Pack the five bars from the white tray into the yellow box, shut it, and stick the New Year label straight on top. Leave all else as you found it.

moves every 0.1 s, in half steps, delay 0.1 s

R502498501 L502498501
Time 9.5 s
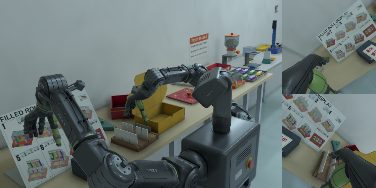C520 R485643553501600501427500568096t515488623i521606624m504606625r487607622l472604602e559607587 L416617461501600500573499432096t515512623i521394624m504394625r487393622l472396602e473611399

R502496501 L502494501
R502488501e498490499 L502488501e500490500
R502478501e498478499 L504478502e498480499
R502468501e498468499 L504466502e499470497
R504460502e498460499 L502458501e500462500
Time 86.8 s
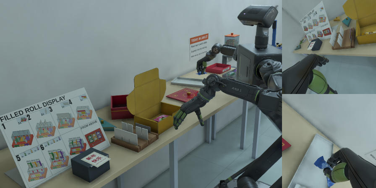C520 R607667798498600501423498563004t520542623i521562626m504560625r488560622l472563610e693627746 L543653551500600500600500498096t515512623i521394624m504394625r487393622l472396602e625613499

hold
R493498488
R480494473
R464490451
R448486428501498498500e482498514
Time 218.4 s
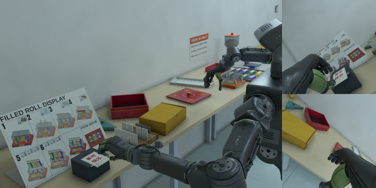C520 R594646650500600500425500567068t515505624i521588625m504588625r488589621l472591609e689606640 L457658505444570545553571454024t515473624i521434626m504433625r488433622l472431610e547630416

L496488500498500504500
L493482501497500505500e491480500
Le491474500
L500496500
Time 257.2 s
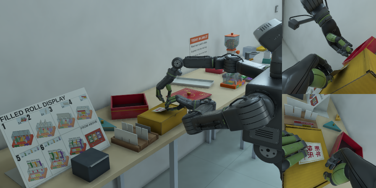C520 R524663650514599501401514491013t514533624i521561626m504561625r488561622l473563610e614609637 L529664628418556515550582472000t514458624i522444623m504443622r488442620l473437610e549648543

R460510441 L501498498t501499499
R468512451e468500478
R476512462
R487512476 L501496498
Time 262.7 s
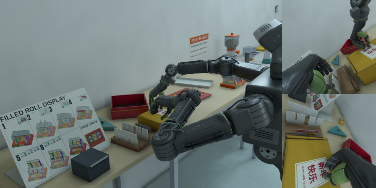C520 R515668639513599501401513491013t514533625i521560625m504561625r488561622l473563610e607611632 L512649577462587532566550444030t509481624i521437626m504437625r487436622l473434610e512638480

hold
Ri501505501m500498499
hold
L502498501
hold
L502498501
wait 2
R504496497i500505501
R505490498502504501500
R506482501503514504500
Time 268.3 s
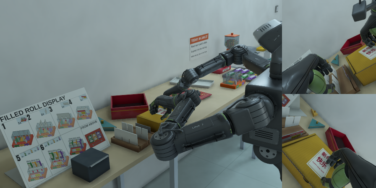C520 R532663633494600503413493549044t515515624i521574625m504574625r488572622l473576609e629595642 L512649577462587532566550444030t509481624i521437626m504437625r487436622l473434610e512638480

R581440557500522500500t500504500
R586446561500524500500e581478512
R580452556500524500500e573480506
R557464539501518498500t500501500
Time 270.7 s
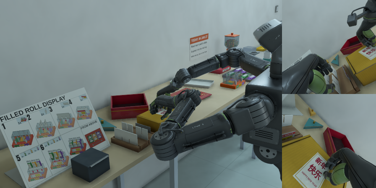C520 R522669639494600503412493546011t515534624i521560625m504560625r488561622l472563609e620601639 L512649577462587532566550444030t509481624i521437626m504437625r487436622l473434610e512638480

hold
Rt499499500
R503504499t499498500
R505490494
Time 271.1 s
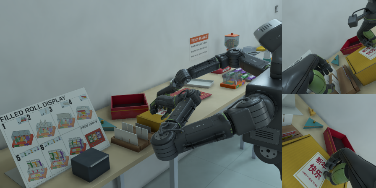C520 R522669639494600503412493546011t515534624i521560625m504560625r488561622l472563609e619602639 L512649577462587532566550444030t509481624i521437626m504437625r487436622l473434610e512638480

R508478484
R518480449t500499500
R527494417e500482496
R520512436
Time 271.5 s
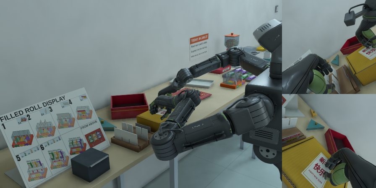C520 R524667632494600503412493547012t515533624i521560625m504560625r488561622l472563609e620600639 L512649577462587532566550444030t509481624i521437626m504437625r487436622l473434610e512638480

R508522475
R503520499t500501500
R501506503
hold
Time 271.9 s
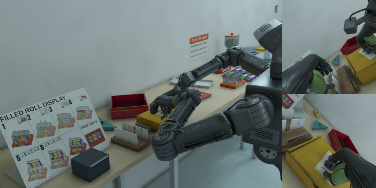C520 R525669626494600503412493547011t515534624i521560625m504560625r488561622l472563609e620600638 L512649577462587532566550444030t509481624i521437626m504437625r487436622l473434610e512638480

Rt500499501
hold
hold
R502494501t500492500i500506500m500506500r500506500l500506500
R505480503t500477500i500518500m500516500r500515500l500515501
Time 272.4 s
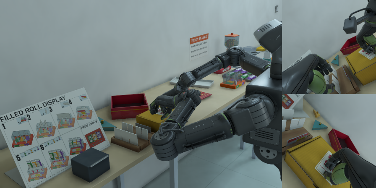C520 R526669626494600503412493547011t515535624i521560625m504560625r488561622l472563609e619599638 L512649577462587532566550444030t509481624i521437626m504437625r487436622l473434610e512638480

R521460512502504501500t500470499i500519500m500522500r500522500l498520501
R540444524500508500500t500481500i500518500l500517500
R565442540500512500500t500493500m500510500r500511499e565466518
R584446552500516500500t500501500m500504500l502504499e583470522
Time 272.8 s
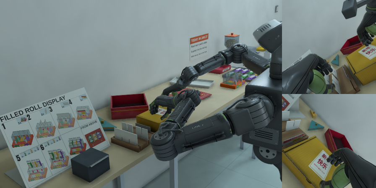C520 R533659631494600504414493551060t515507625i521583626m504582625r488583622l472585610e628594641 L512649577462587532566550444030t509481624i521437626m504437625r487436622l473434610e512638480

R596450559500520500500i500501500e594478521
R597452562500520500500e597486516
R592456558500518500500e592492511
R582460551500516500500e581498506
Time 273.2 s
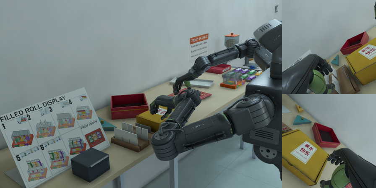C520 R553649644494600504423493563060t515509624i521584626m504584625r487585621l473586609e649591645 L512649577462587532566550444030t509481624i521437626m504437625r487436622l473434610e512638480

R558470537501512498500
R534484521499508497500
R514490507
hold
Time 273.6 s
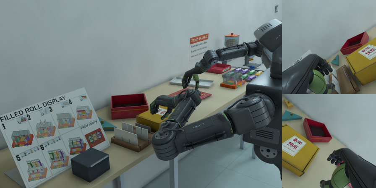C520 R562645650495600504427493568060t515509624i521584626m504584625r487585621l473586609e658591645 L512649577462587532566550444030t509481624i521437626m504437625r487436622l473434610e512638480

R501496498
hold
hold
R501498498
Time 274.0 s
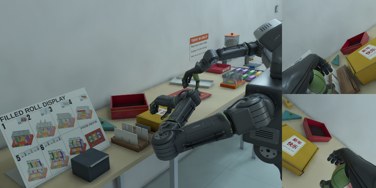C520 R562645650495600504427493568060t515509624i521584626m504584625r487585621l473586609e658591645 L512649577462587532566550444030t509481624i521437626m504437625r487436622l473434610e512638480

hold
hold
hold
hold
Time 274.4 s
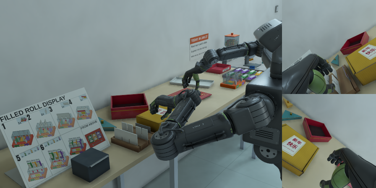C520 R562645650495600504427493568060t515509624i521584626m504584625r487585621l473586609e658591645 L512649577462587532566550444030t509481624i521437626m504437625r487436622l473434610e512638480

done
